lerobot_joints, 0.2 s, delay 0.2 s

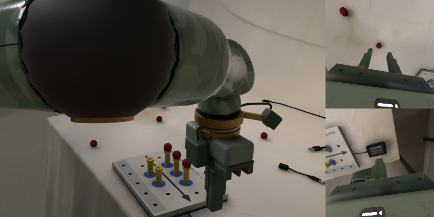R joints 124 53 -119 109 -110 88 -161, 510 -275 846, 1 0 -100, 13 -99 0, 0. L joints 95 45 -84 75 117 -105 71, 616 321 813, 0 0 -100, 14 -99 0, 42. Torso joints 200. Base. Camera 281 -691 1168, 31 89 -34, 95 -32 0
{"right_j1.pos": 123.6, "right_j2.pos": 53.0, "right_j3.pos": -118.5, "right_j4.pos": 108.7, "right_j5.pos": -109.6, "right_j6.pos": 87.7, "right_j7.pos": -161.3, "right_grip.pos": 0, "left_j1.pos": 95.2, "left_j2.pos": 44.5, "left_j3.pos": -84.3, "left_j4.pos": 75.0, "left_j5.pos": 116.7, "left_j6.pos": -105.4, "left_j7.pos": 71.5, "left_grip.pos": 38, "t1.pos": 200.5, "forward.pos": 0.0, "left.pos": 0.0, "turn_left.pos": 0.0}

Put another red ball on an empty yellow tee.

{"right_j1.pos": 123.6, "right_j2.pos": 53.0, "right_j3.pos": -118.5, "right_j4.pos": 108.6, "right_j5.pos": -109.6, "right_j6.pos": 87.8, "right_j7.pos": -161.3, "right_grip.pos": 0, "left_j1.pos": 93.7, "left_j2.pos": 44.3, "left_j3.pos": -84.2, "left_j4.pos": 74.5, "left_j5.pos": 114.7, "left_j6.pos": -103.5, "left_j7.pos": 70.4, "left_grip.pos": 38, "t1.pos": 200.5, "forward.pos": 0.2, "left.pos": 0.1, "turn_left.pos": 0.0}
